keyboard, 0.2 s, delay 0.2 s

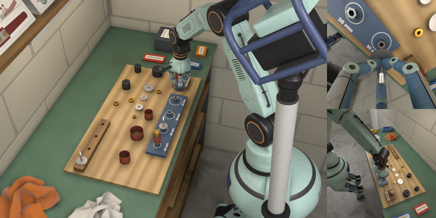R 70 1152 1359, 1 100 -1, -2 1 100, 2, tips 0 -9 146, 8 5 146, -7 4 146. Base. Camera 1268, 0 69 72, 100 0 0

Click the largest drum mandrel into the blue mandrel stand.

> a2 f9 s2 x2
